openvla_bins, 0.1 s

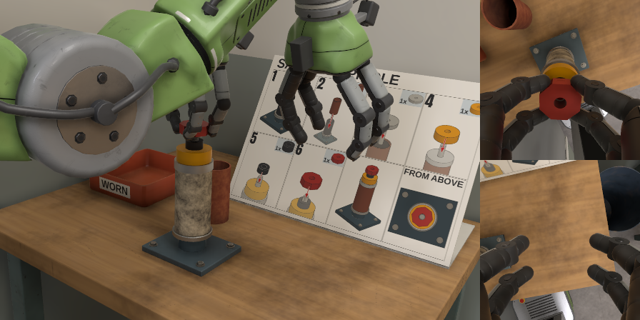R 114 -32 638, 17 84 52, 71 27 -65, 60, tips 18 -38 147, 18 38 147, -18 38 147, -18 -38 147. L -66 -48 764, -5 94 33, 53 30 -79, 19, tips 19 17 145, 18 -17 145, -18 -17 145, -18 17 145. Camera 1268, 5 -94 -32

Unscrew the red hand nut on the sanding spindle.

128 128 128 128 128 128 121 128 128 128 128 128 128 128 128 128 128 128 128 128 128 128 129 109 121 39 128 131 129 128 124 129 128 124 129 128 132 129
